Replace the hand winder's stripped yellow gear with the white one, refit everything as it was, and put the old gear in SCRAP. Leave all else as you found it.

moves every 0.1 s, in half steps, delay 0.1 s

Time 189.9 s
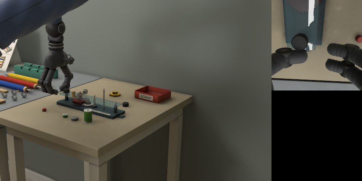C517 R421610614500600500446500416030t500473658i515526660m485527660e481486532

R528500501t500498501
R529500494
R523500498
R513498509i500496500m500496500
R504498511500498500500t500504498i500498499m500498499
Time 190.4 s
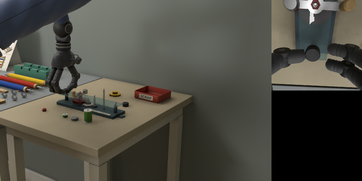C517 R428610615500600500446500416033t500471659i515526660m485527660e483487529

R499498504501490498500t500506497i500496498m500496498
R497498500501460498500t500509496i500495497m500494497e493486499
R497496500500430500500t500499501i500500501m500500501
R497496500500412500500t500500501i500499501m500499501
R494498500500404500500t500502500i500497500m500497500e486478501
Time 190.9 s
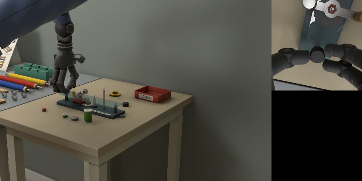C517 R429610617500600500480500402023t500476657i515522659m485522659e480483530

R496498499500404500500t500507498i500494498m500494498
R496496499500404500500t500500501i500501501m500501501
R497498500500402500500e487478499
R497496500502402501500t500496502i500503501
R496496499502404501500t500498501e483476498
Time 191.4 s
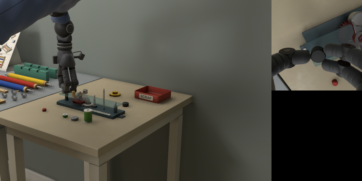C517 R428610617500600499565499424021t500477658i515521660m485521660e476476530

R497498497500404500500
R498498499501404498500
R497498500500402500500t500501500
R498496499500406500500e480474501
R497496500502408501500
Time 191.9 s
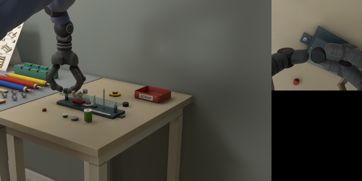C517 R428610616500600499600500503023t500476659i515523660m485522660e470469530

R498498499500432500500m500499500
R498498499t500503499i500498499m500498499
R497498500500500500500t500503500i500497500m500496500
R497498500500508500500t500502499i500498499m500498499
R497498500500528500500t500504498i500497499m500497499
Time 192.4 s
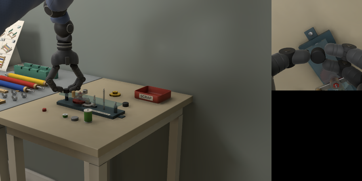C517 R428610616500600500592500539019t500478658i515521660m485520660e468467531

R497498500500564500500t500505497i500497498m500497498e517520499
R497498500500590500500t500503498i500498499
R499496502501600498500t500503499
R499498502500600500500t500504498i500497499m500496498e523530501
R497496500500600500500
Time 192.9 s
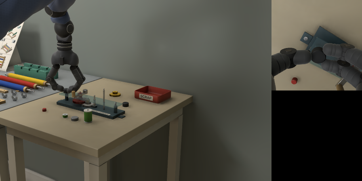C517 R428610616500600500596500471016t500480657i515519658m485519659e473473530

R497496500498600499500t500505498i500497499m500496498
R497498500498600499500i500496498m500496498
R497498500500602500500t500507497i500494498m500494498e520530501
R498498499500602500500
R497498497500600500500
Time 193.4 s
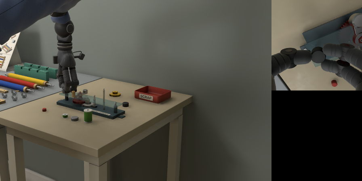C517 R429610617500600500534500406015t500481657i515519659m485518659e479480530

R496498499500600500500t500506498i500495498m500495498e517530502
R496498499498598499500t500505498i500496498
R496498499498596499500m500496498
R494498498500596500500t500504498e514528499
R494498498500596500500t500504499i500497499m500497499
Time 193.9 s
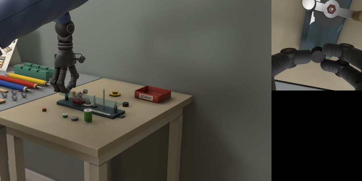C517 R429610617500600500446500416015t500480658i515518659m485518659e483487530

R494498498500596500500
R496498499500596500500e511524502
R493500499500596500500t500504498m500498499
R493500499498596499500i500498498
R494500500498596499500t500503499i500499499m500499500e512528505
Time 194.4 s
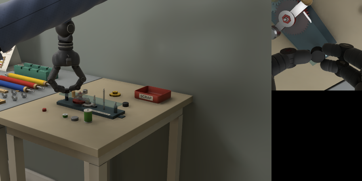C517 R429609616500600500400500490015t500479658i515517659m485517660e486493529

R494498500500596500500
R493498499500596500500e510522501
R494500500500568500500t500502499m500499499e502506501
R494500500500526500500t500500499i500501500m500500499e493488502
R496498502500478500500t500498500i500503501m500501500e484466500
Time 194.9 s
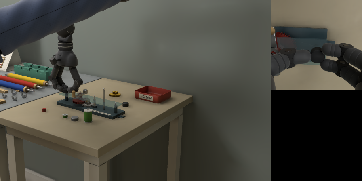C517 R429610616500600500420500560016t500478658i515517658m485518660e487495529

R496498502500440500500t500498500i500504501m500502500
R496498502500420500500i500503500e486474501
R497498500500410500500m500502500
R497496503501404498500
R497498500501402498500t500500499e487478499
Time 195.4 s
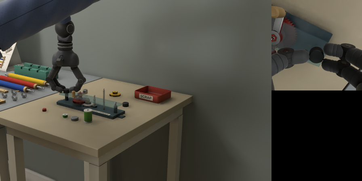C517 R429609616500600500400500502022t500476659i515520659m485520660e483487530

R497498500500402500500
R497496500500406500500
R497498500500410500500e499498502
R497498500500416500500m500501500
R497498500500442500500t500501501i500501501m500502500
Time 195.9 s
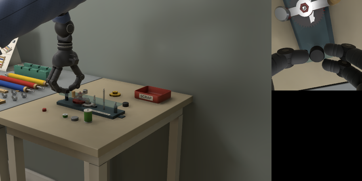C517 R429610616500600500434500424022t500476658i515521659m485520660e480483530

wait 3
Ri500501500
hold
R498498499
hold
hold
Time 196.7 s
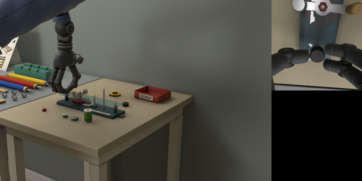C517 R429610616500600500448500414023t500476659i515522660m485522660e480483530

hold
R497498500500460500500
R497498500500418500500e487480499
R497496500500402500500
R496496499500404500500
R496498499502404501500e484476500
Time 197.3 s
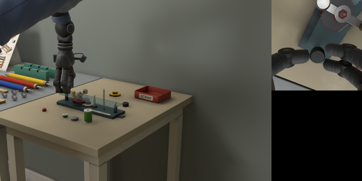C517 R429610616500600499502499400023t500477659i515522660m485522660e477478530

R497498500502400501500
R497496500501400498500
R496498499501400498500
R496498499500398500500e479476503
R498496499500398500500
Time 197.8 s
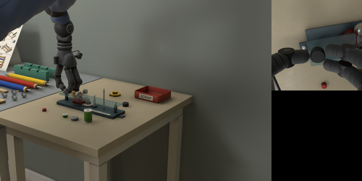C517 R428610616500600500582500442023t500477659i515522660m485522660e471470530

R497496500500400500500e477474502
R498498499500400500500
R498496499500400500500
R498498499500418500500t500505500i500495500m500495500e482480503
R497498500500458500500
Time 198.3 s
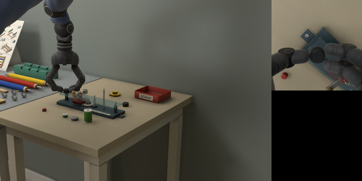C517 R429610616501600500595500530023t500477659i515522660m485522660e465463531

R496498499500492500500t500499500m500495500
R498498499500506500500t500501499i500501500m500500499
R498498499500522500500t500504497i500499499m500498498
R497498500500558500500t500506497i500498498m500498498
R496498502500586500500t500506497m500497498e524528500
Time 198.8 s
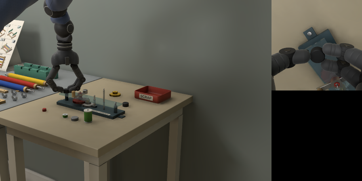C517 R428610616500600500596500528016t500479658i515518659m485518659e466464531

R499498502500598500500i500497498
R498498499500600500500t500506497i500497498m500495498
R498498499500602500500m500493497e527532500
R497498497500602500500t500507497i500496498m500492497
R497498497500602500500i500497500m500491497
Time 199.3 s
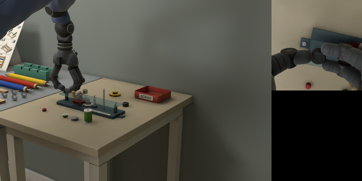C517 R429610617500600500581500442015t500481657i515516658m485520659e473472530

R497498497498602499500e523532501
R495500496498602499500m500490496
R494500495500600500500e520530501
R493500496500602500500e520530501
R491500495500602500500t500506498i500503501e519532503
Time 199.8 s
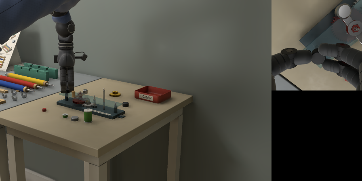C517 R430609617500600500502500400012t500481657i515511657m485521661e478479529

R490500496498602499500t500505499i500505503e517532504
R491502498498600499500i500505503e516532506
R490504499500598500500i500507504m500492496e517534504
R490504502500598500500t500505498i500504502m500493497e515532505
R490504502500598500500t500504498e515532505
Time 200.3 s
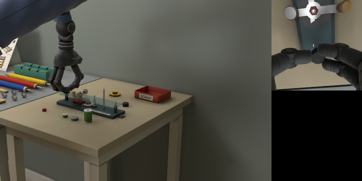C517 R430609616500600500421500439011t500481657i515510656m485521661e482486529

R490504502500598500500i500505503e513532506
R492504503498598499500t500503499e512530508
R490502505498598499500m500493497e512530508
R490502505500598500500e510530506
R492502506500598500500e512530505
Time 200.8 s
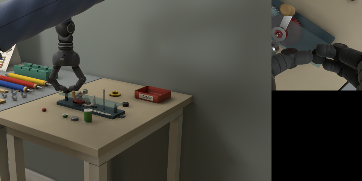C517 R429609615500600500403500524010t500482657i515507654m485521661e486492529

R495502506500574500500i500508505e506522505
R496502507498536499500i500509505m500494498
hold
hold
Rt500502500i500507504m500496499e499496502
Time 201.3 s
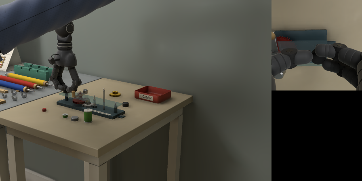C517 R429609615500600500421501562009t500481657i515506654m485521661e486494529

R498502509500498500500t500501500i500502501m500499500e493486502
Rt500499500i500501500m500501500e490480502
R498498509500500500500t500497500i500503500m500502500e490480499
R499486507t500497500i500505501m500504500e493482496
R499472507t500501500i500502501m500501500e495482493
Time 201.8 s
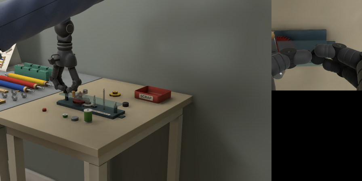C517 R429609615500600500421500562012t500479657i515506653m485522661e484489529

R502458507500496500500t500496500i500510502m500505500
R506458500500486500500t500493501i500515504m500505500
R527464497500460500500i500515505m500503500
R548474494500434500500i500511504m500501499e503476469
R559486493500422500500e505478467
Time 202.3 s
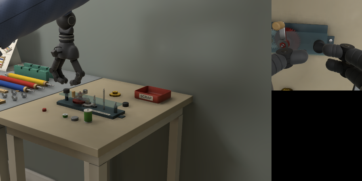C517 R433600616500600500410500544030t500472658i515522658m485528661e484482523

R561492494500418500500i500503501e506484471
R559498496501416498500e505488476
R561502497501416498500e504488477
R561504494501416498500e503492481
R561506494501416498500e503492481
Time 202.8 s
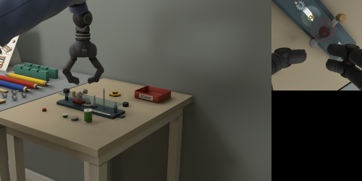C517 R450600614500600500405500469033t500471658i515526659m485527660e485478516

R559508496501416498500e501492487
R561508494501416498500e496486489
R561512494501414498500e488478492
R562512496501414498500e488480495
R561514494501414498500e494490498
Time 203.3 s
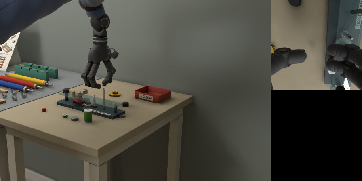C517 R467603613500600500455500411033t500471658i515526659m485527660e483473512

R563518494501412498500e497494500
R563522494501412498500
R562526496501414498500
R561534494501414498500
R546534495501434498500
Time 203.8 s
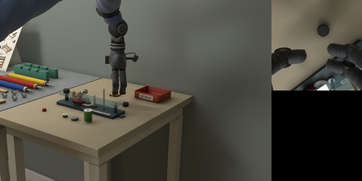C517 R485610611500600500534500406033t500471658i515526659m485527660e482472513

R527528497500462497500e519532506
R510516498500484497500e521534500
hold
R496498499500498500500
R494496500
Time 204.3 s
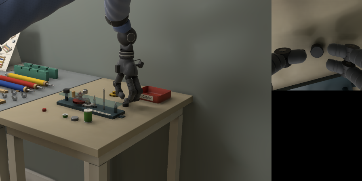C517 R491616610500600500557500418033t500471658i515526659m485527660e485476513

hold
hold
R497502500
R497506500e514524502
R497514500e521534500
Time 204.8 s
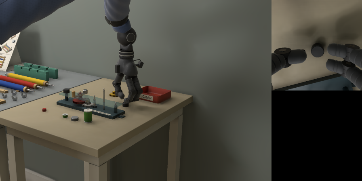C517 R490616611500600500557500418033t500471658i515526659m485527660e486477513

R498522499e523538501
R496522499500498500500e521538503
R496518499e518534500
R496508502e516530500
R497502500t500502500i500499500m500499500e515526497
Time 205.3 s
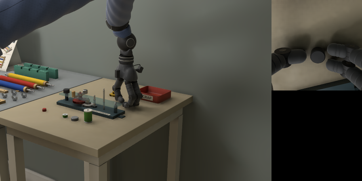C517 R490622611500600500558500419033t500471658i515526659m485527660e490485512

Rt500511500i500491500m500490500e515526497
R498500499500502500500t500502500i500499500m500499500e514524496
Rt500503498i500498499m500498499e514526496
Rt500504498i500497499m500497499e514526496
Rm500496499
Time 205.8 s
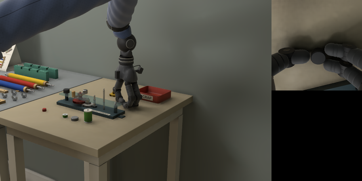C517 R490622611500600500558500418023t500477657i515522659m485523659e494490511

hold
Rt500503499i500497499m500497499
hold
Rt500503499
Rt500503499i500496499
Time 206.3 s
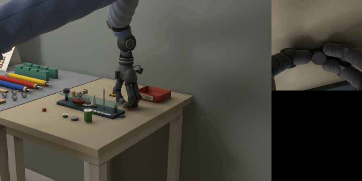C517 R490622611500600500558500418016t500481657i515520658m485520658e494491510

Rm500497499
hold
Rt500504499
Rm500497500
Ri500496499
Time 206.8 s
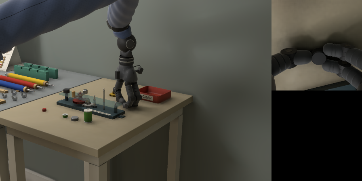C517 R490622611500600500558500418016t500481657i515519659m485520659e494490510

Rm500496499
R496490499e508516497
R497476497e516524488
R493458481e515510473
R486440458
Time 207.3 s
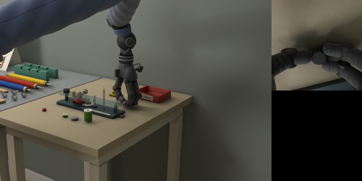C517 R490618609500600500558500418016t500481657i515519659m485520659e496492507

R478428433
R473424415
R472436407
R474452411e507478419
R478476433e504490443
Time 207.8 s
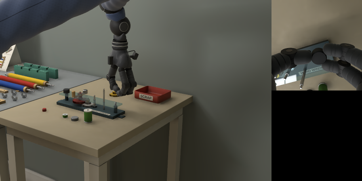C517 R484601588501600501558500418016t500481657i515519659m485520659e498484484

R484498460e506502468
R492518482
R495528493
R497526497499502502500
R498516499
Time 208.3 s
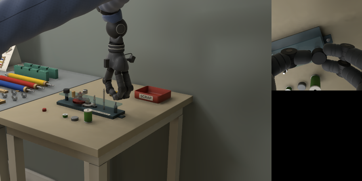C517 R482606582500600500557500418016t500481657i515519659m485520659e499486480

R498504499
hold
hold
hold
R495504503498500496500
R492508503495500493500
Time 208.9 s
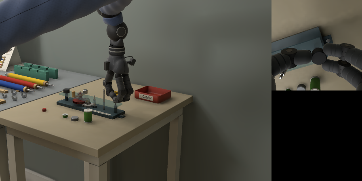C517 R482607582500600500557500418016t500481657i515519659m485520659e499486481

R490512502497500495500
R494510500
R498506499
hold
hold
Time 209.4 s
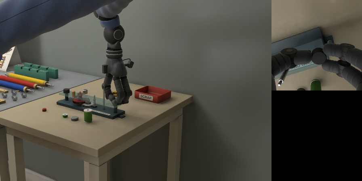C517 R481610582503600498557497418015t500481657i515519659m485520659e499487484

R497498500501534498500
R497498500503570500500e508516494
R498498499503588503500
R497498497503596503500
R498500496502600501500e513526488
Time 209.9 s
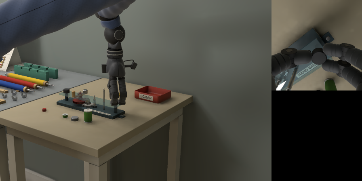C517 R482610582501600499510499400016t500481657i515519659m485520659e501491482

R498500496502598501500
R497500497502598501500
R497500497500598500500e511522494
R494500498500600500500
R494500498500598500500e504510498
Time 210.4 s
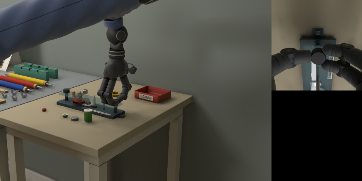C517 R482610582500600500427500432015t500480657i515519659m485519659e504496480

R496498499500592500500e494486500
R496498499498582499500
R496498499498550499500e499500504
R496500499500518500500
hold
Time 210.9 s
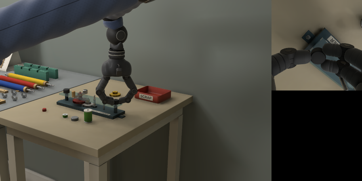C517 R482610582500600500400500491015t500480658i515519659m485518659e503493480

hold
R494498500500496500500m500499500
R494498500500488500500t500501500i500499500
R494498500501460498500t500499500i500501500m500501500
R494498500501432498500t500498500i500502500m500502500e495490503
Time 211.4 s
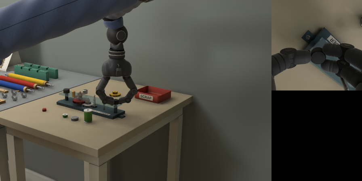C517 R482610582500600500401500485016t500480658i515519659m485518659e503493480

R494498500498418499500t500497500i500504500m500504500
R496496499498422499500t500496500i500505500m500505500
R492496493500450500500t500494501i500505501m500505501
R489498485i500504501m500504501
R494498479m500503501
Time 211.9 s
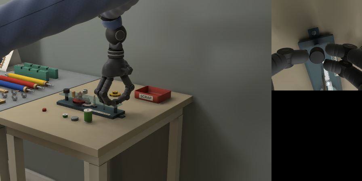C517 R481610581500600500426500433028t500473658i515524660m485524659e502491480

R500498476
R498498472t500502499i500501500
R494498471e504500474
R485498471t500505498
R483496477t500506498
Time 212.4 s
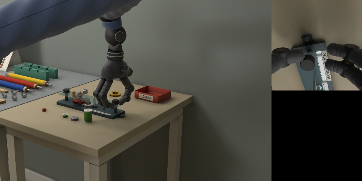C517 R481610575500600500425500433035t500468660i515526660m485526660e502490473

R500496484
R520496499t500506498
R518498540t500502499
R498498578t500499501
R451498569t500498501e486492578
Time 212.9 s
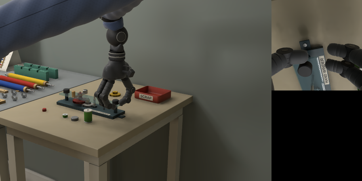C517 R483610578500600500425500433029t500475657i515526660m485526660e502491479

R416498530t500498501e488490548
R435494489e496496505
R478494470
R509498481
R520500501
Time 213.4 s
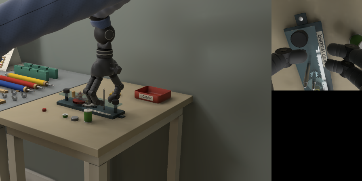C517 R472610581501600500425500433031t500473658i515526660m485526660e501489482

R525500508
R528498501t500498501
R526498491
R526500483
R520500477
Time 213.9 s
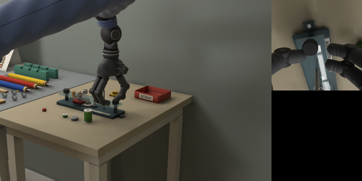C517 R478610582500600500426500433033t500470659i515526660m485526660e501490480

R511498472
R502498470t500503499
R495498469t500505498
R485498471e503500479
R484498476t500506498
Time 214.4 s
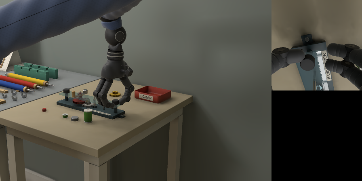C517 R481610575500600500425500434035t500468660i515526660m485526660e502491473

R500496484t500507498
R520496499t500506498
R520498541t500502499
R498500578t500498500
R451498569t500497501e485490575
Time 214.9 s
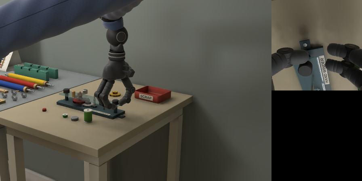C517 R483610578500600500425500433028t500475657i515526660m485526660e502491480

R417496529e488488545
R434494488
R477496469
R510498479
R521498500
